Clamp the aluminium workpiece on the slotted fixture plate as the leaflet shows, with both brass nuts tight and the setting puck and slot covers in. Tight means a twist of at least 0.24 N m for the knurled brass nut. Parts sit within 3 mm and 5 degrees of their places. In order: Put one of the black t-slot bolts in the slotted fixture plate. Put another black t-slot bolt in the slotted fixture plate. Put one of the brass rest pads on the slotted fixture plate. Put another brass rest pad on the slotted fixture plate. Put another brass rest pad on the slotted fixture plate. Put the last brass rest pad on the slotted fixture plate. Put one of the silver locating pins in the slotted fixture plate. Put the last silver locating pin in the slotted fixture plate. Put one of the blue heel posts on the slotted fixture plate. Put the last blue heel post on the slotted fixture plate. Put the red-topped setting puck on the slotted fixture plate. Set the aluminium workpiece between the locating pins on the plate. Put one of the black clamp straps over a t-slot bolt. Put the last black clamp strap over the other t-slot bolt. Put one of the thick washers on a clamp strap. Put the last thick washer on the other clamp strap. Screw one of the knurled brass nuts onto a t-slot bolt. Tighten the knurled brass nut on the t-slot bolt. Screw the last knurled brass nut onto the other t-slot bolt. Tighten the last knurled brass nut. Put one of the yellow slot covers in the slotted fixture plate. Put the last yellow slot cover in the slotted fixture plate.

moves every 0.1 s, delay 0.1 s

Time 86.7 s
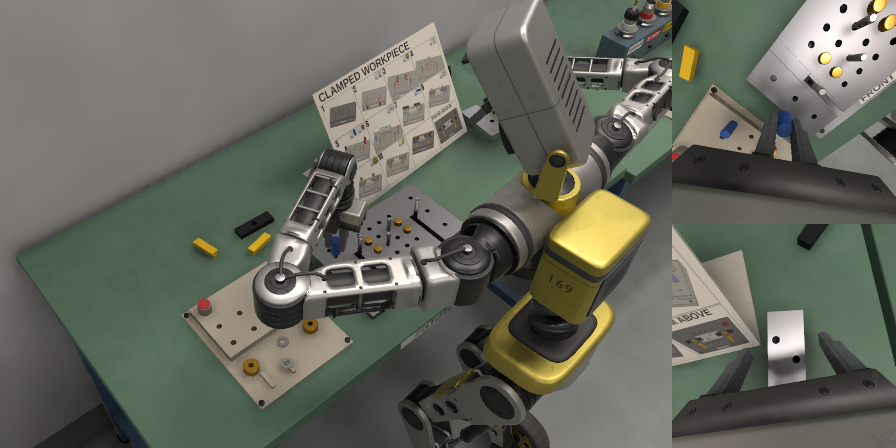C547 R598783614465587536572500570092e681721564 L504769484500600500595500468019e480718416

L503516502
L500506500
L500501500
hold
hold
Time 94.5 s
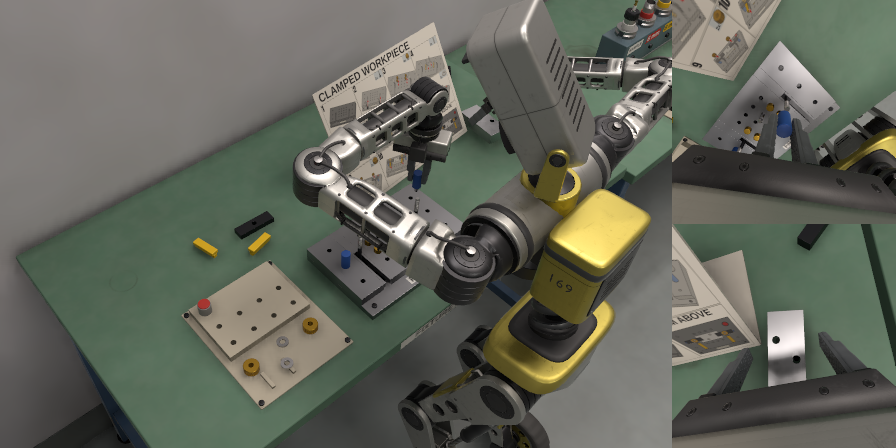C547 R598783614465587536572500570092e681721564 L548757523500600500595500468019e493708472

L517542511
L507540505e504519507
L501530501e501513502
L499517499e500508500
L499507499e499503499
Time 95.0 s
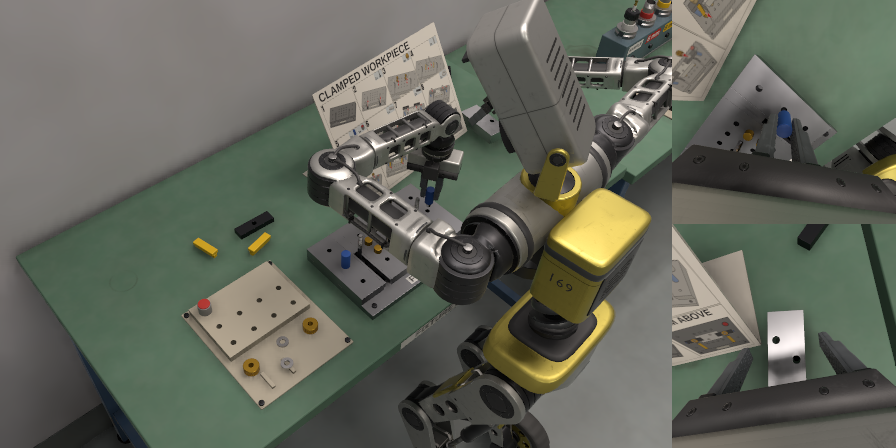C547 R598783614465587536572500570092e681720564 L554775527500600500595500468019e499716481

hold
L500500500
hold
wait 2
L500500500
L500502500
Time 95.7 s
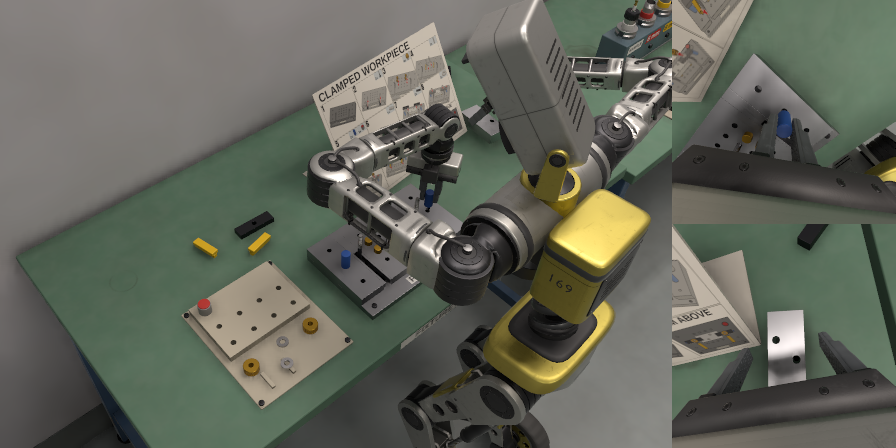C547 R598783614465587536572500570092e681721564 L554776527500600500595500468019e499717480

L500504499
L500504499
L500504500
L500505500
L500505500
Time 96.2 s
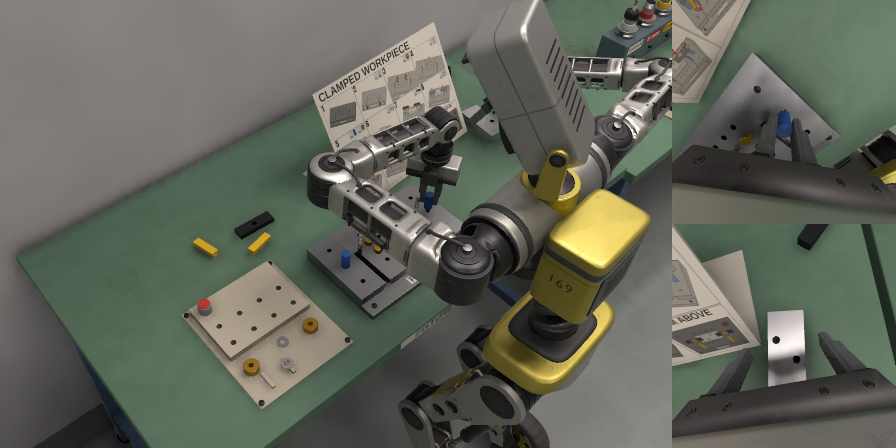C547 R598783614465587536572500570092e681721564 L554778527500600500595500468019e499719480

L500504500
L500504500
L500505500
hold
L500501500
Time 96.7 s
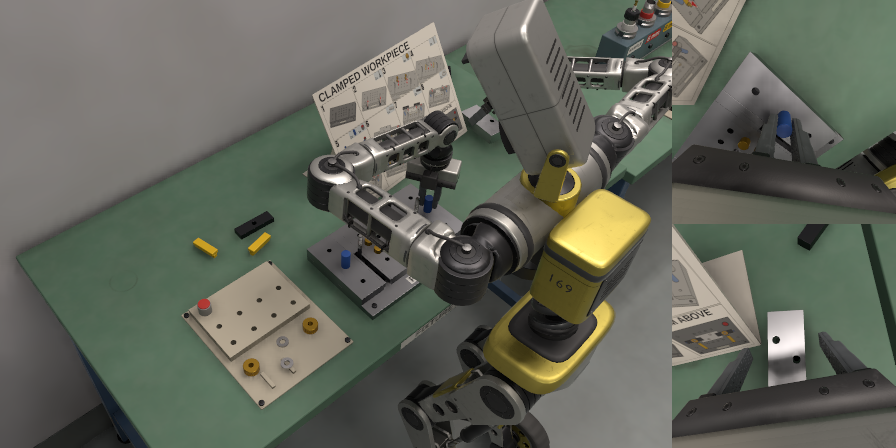C547 R598783614465587536572500570092e681721564 L554781527500600500595500468019e499720480

hold
hold
L500500500500500500513
hold
hold
hold
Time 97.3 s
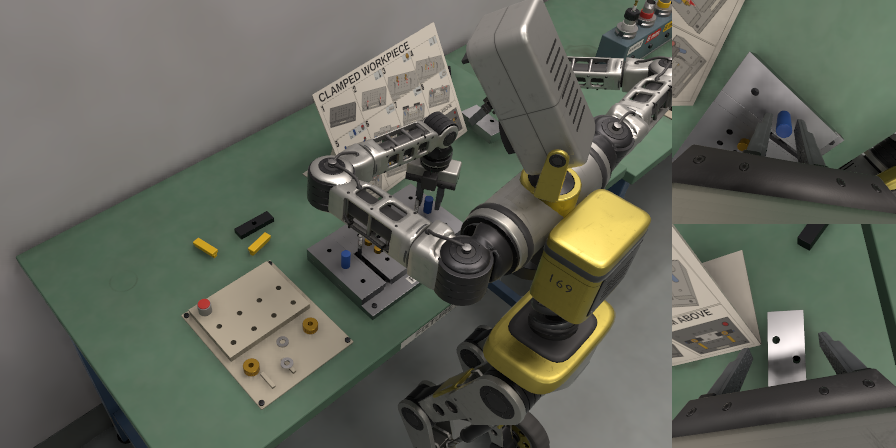C547 R598783614465587536572500570092e681721564 L554781527500600500595500468032e499720480

L500498500
L500490500
L499480499
L492467495
L484460491500499500500
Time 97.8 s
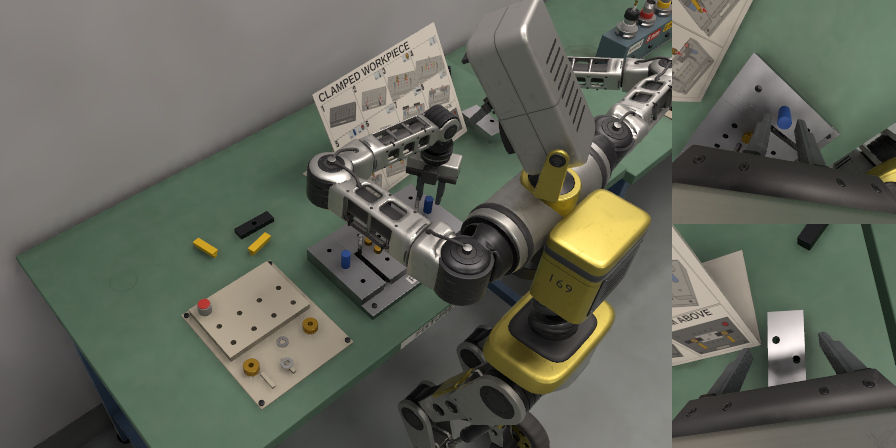C547 R598783614465587536572500570092e681721564 L554775526500600500595500468032e499718480

L471468484500498500500
L461481477499498500503
L455493474499497500500e474497458
L453501474500497500500e476501454
L453505473500497500500e480504453
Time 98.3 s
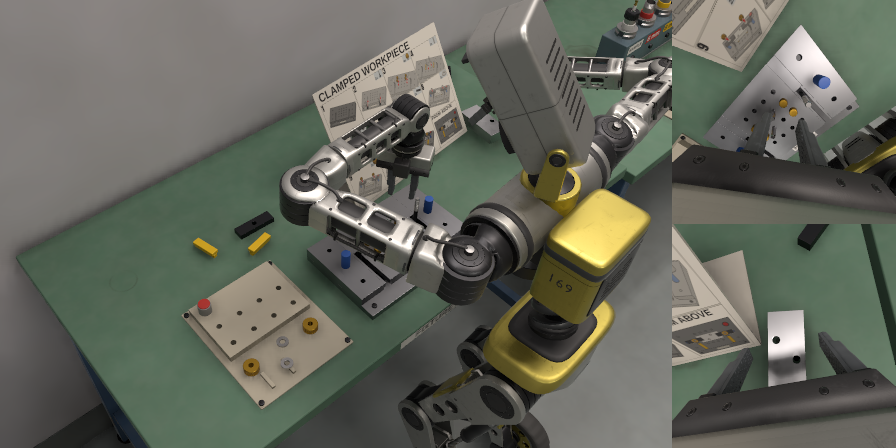C547 R598783614465587536571500570092e681721564 L534763515500600500596500472035e488711464

L454505473499497500500e483506452
L454505473499497500500e488506454
L453505474500497500503e492505454
L453504474500497501500e495505455
L453504473500497501500e499504458
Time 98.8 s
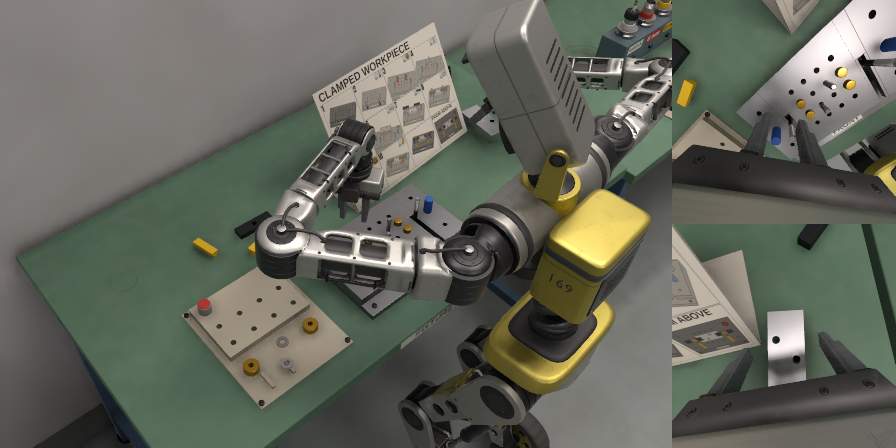C547 R598783614465587535571500570092e681721564 L506765499500600500598500478038e479715432

Re500500500 L453505473499497500500e501503459
L453504473499497500500
L453504474500497501500
L454505474500497501503
L453504474500497500500
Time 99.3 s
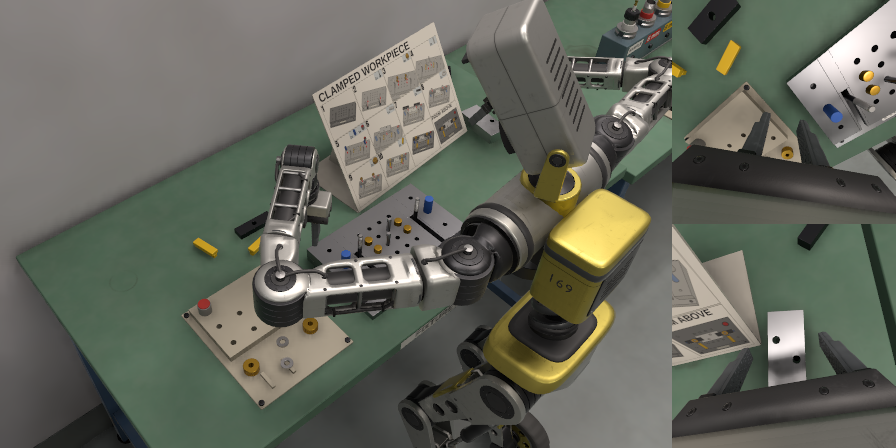C547 R598783614465587536572500570092e681721564 L483768485500600500599500483041e480717415

L453504473500497500500
L453505473500497500500
L453505474500497501500
L454504474500497501500e504499492
L454505473500497501503e502498495
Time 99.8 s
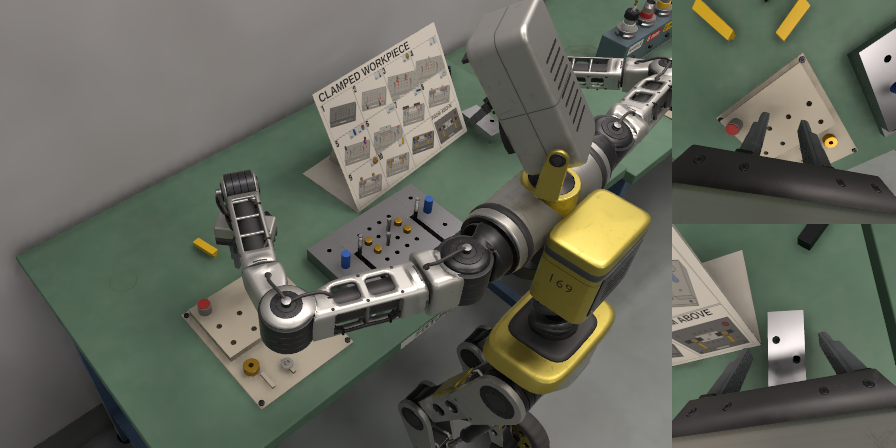C547 R598783614465587536572500570092e681721564 L457770470501600500599500488041e483719404

L454508474500497501500
L457512476500497501500
L470518484
L484521492500499500500
L494515498
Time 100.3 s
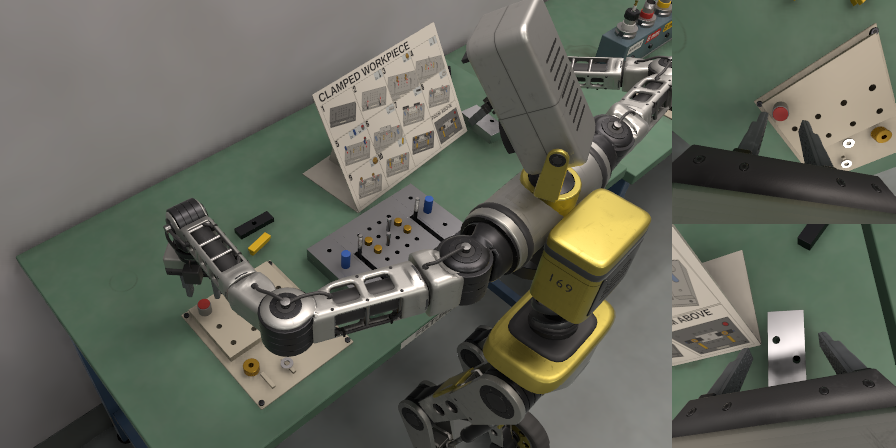C547 R598783614465587536572500570092e681720564 L435778458501600500600499493044e483720404

L499506500
hold
hold
hold
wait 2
L500507501
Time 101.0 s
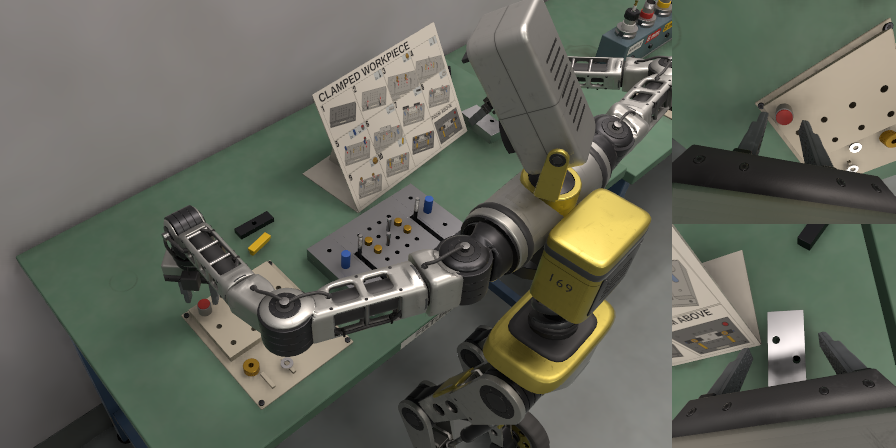C547 R598783614465587536572500570092e681720564 L435780458500600500600500493044e483721404

L500514501
L500518500
L500518500500500500493
L500511500
L500505500
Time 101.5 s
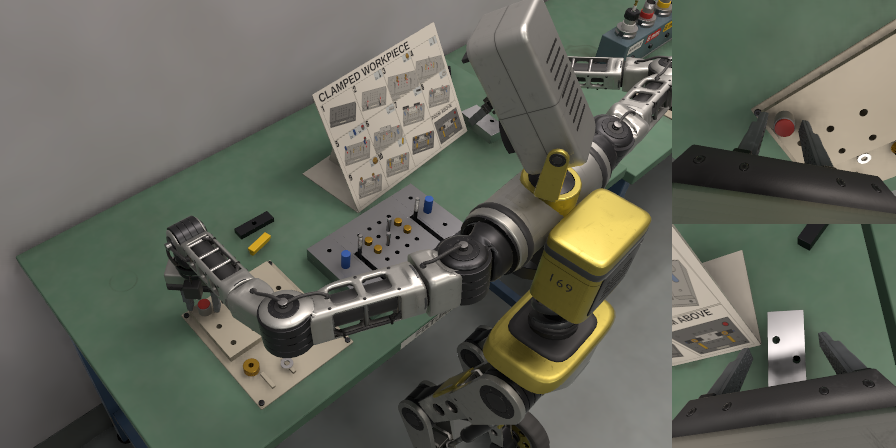C547 R598783614465587536572500570092e681720564 L435788458501600500600499493037e483723405

L500501500
hold
L500499500500500500463
hold
hold
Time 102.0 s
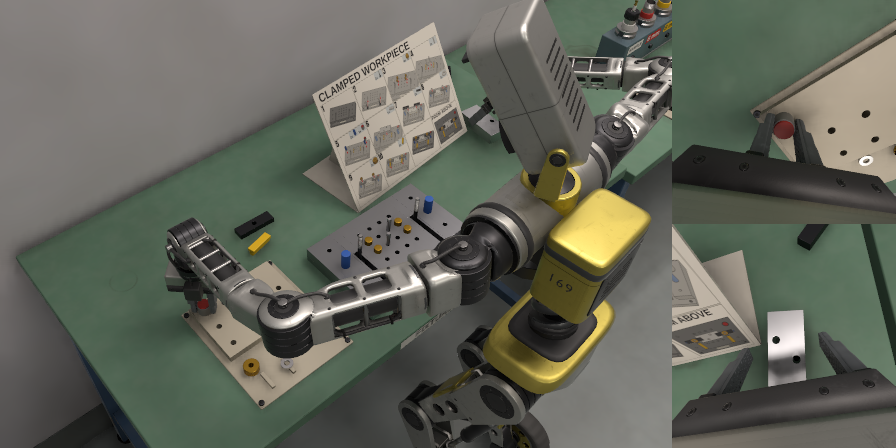C547 R598783614465587536572500570092e681720564 L435788458500600500600500493027e483723405

hold
L500498500
L500490500
L501480501
L506467504
Re500501500 L513459509e500486498
L525465518
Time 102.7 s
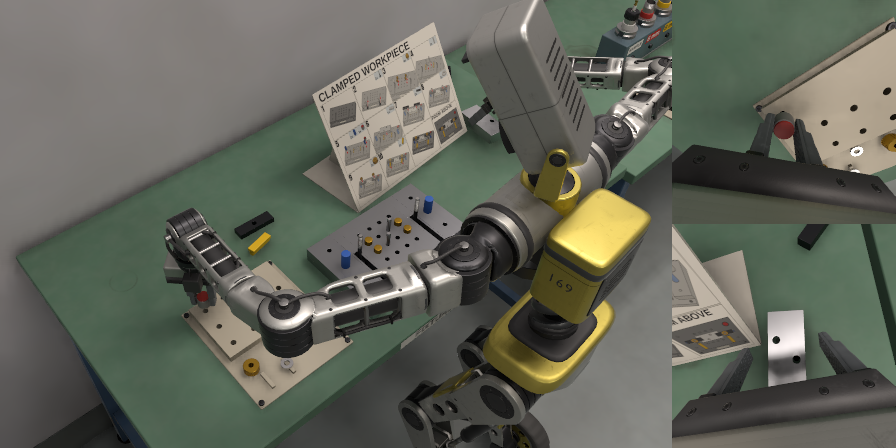C547 R598783614465587536572500570092e681720564 L436780459500600501600500493027e483721404

L536477526499500500500
L541490529
L543497531
L544501531
L544502531e496498515
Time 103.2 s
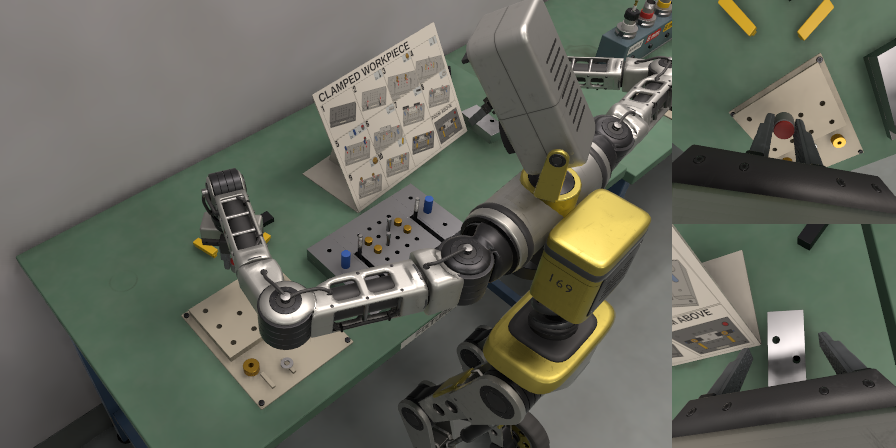C547 R598783614465587536572500570092e681721564 L455769472499600500600501493027e483718406

L543502531e495497519
L543501531e495497522
L544501531
L544501531
L543501531
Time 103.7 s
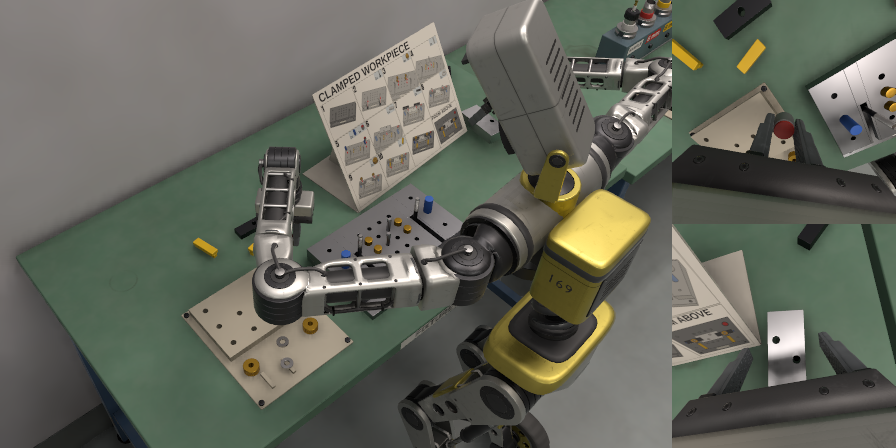C547 R598783614465587536572500570092e681721564 L479770490500600500600500493027e480717418

L543502531
L544502531
L544501531e503497540
L543501531
L543501531
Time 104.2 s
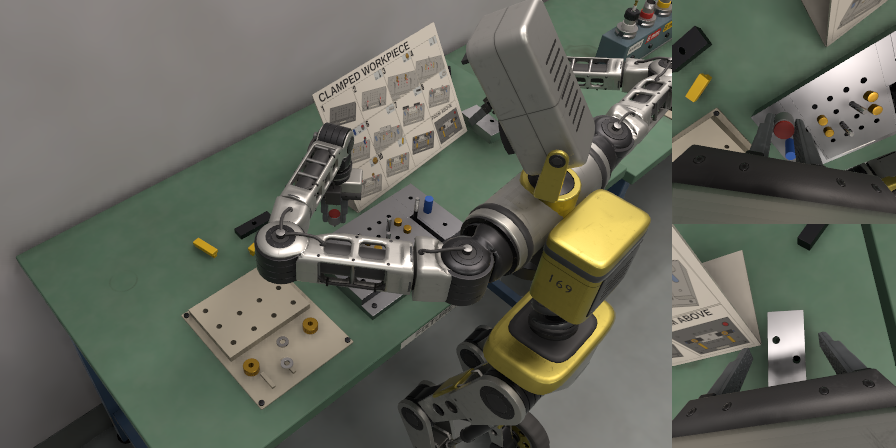C547 R598783614465587536572500570092e681721564 L503771507500600500600500493027e480717439

L543501531
L543501530
L543501530
L543502531e523497542
L543505531
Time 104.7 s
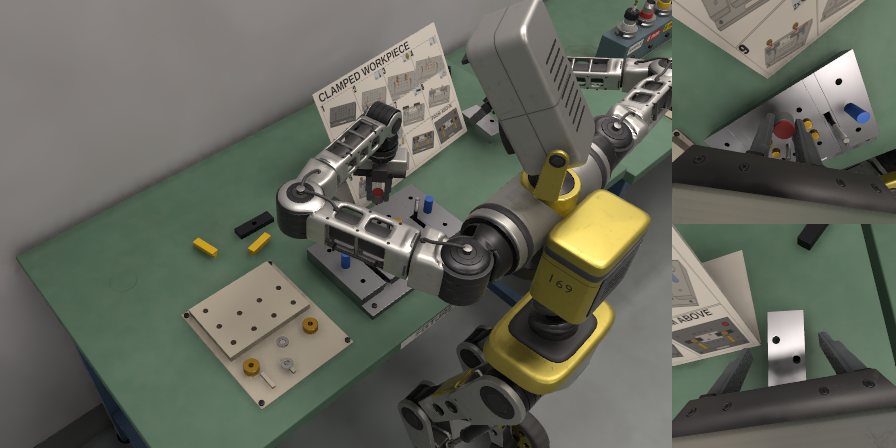C547 R598783614465587536572500570092e681721564 L527771524500600499600500493027e488718464

L540508529
L529515520
L515518511
L505513504
L501506501
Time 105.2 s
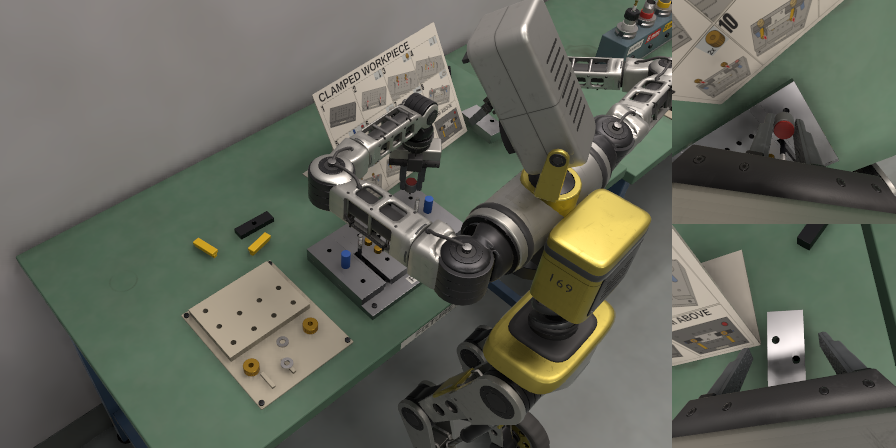C547 R598783614465587536572500570092e681721564 L545778537500600499600500493027e500720481

hold
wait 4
L500500500
L500502499
L500504499
L500505500
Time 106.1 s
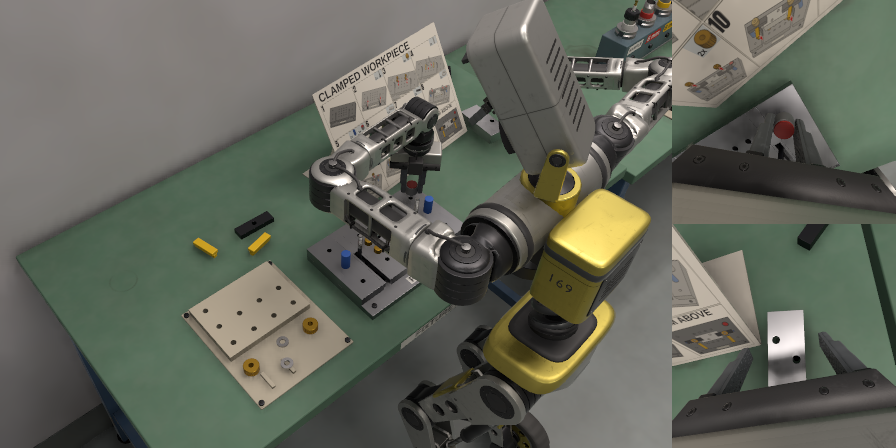C547 R598783614465587536572500570092e681721564 L545780537500600500600500493027e500721481

L500504500
L500504500
L500505500
L500505500
L500504500
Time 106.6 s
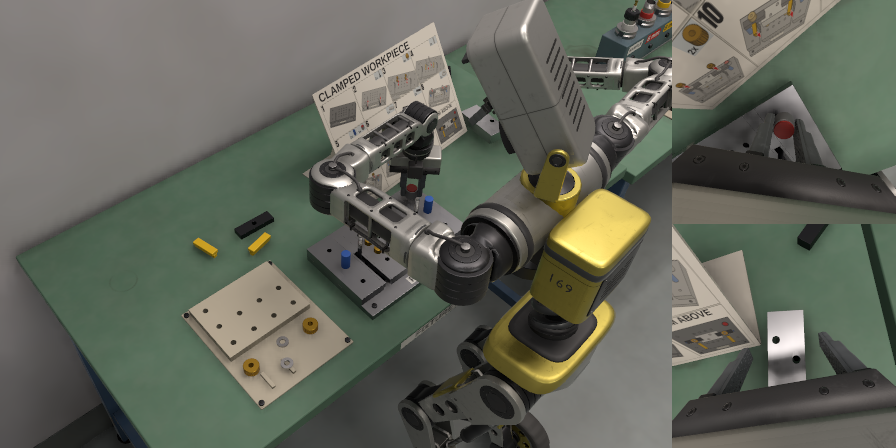C547 R598783614465587536572500570092e681721564 L545783537500600500600500493027e500723481

L500504500
L500503500
L500502500
hold
hold
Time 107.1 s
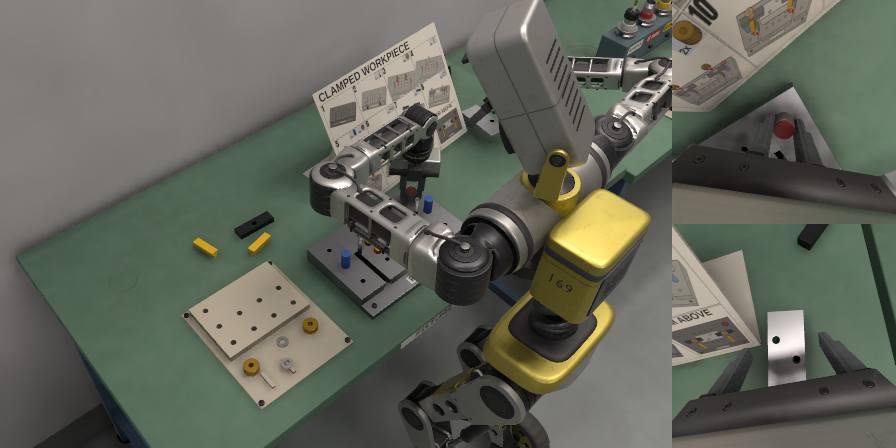C547 R598783614465587536572500570092e681721564 L545784537500600500600500493027e500724481

R500507500 L500500500500500500513
R500514500 L500498500
R500518500 L500490500
R500518499 L497480499500501500500
R501512499 L487470497500503500500
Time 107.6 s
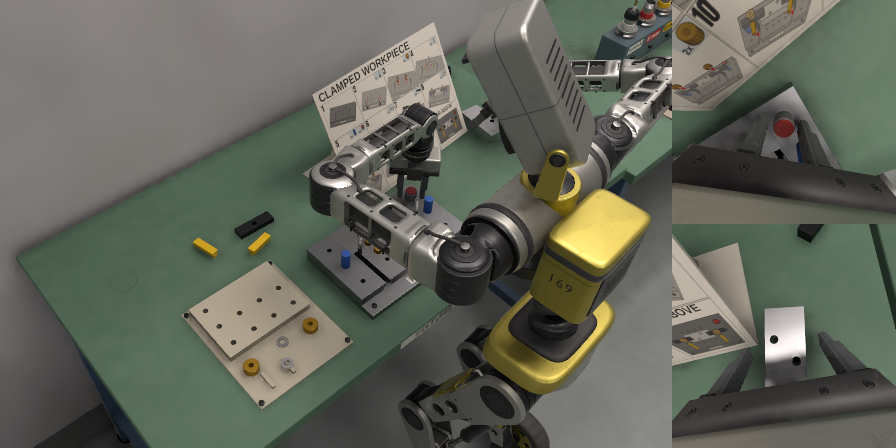C547 R598788614465587536572500570092e680721565 L545783537500600500600500493040e500723481

R500504500501500500460 L474464496500506500500
R500501500500500500460 L461475494500510500500e482485478
R500499500500500500460 L452491492500513500500e480494474
R500490500500500500460 L447502491500514500500e480501471
R499479499500500500490e502500498 L447507491500513500503e483503473
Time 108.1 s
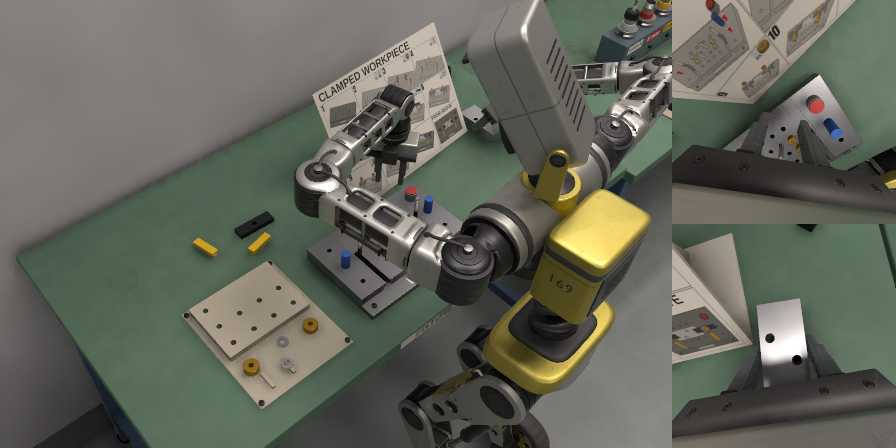C547 R598792614465587536572500570056e679721566 L529770534500600500598500478040e492716472

R499462500500500501490 L447508490500513500500
R498451497500498501490 L447508490500514500500
R493449489500495500500 L447508491500514501500
R485454480501492500500 L447508491500514501500
R478466469501487500500 L447508491500514500500
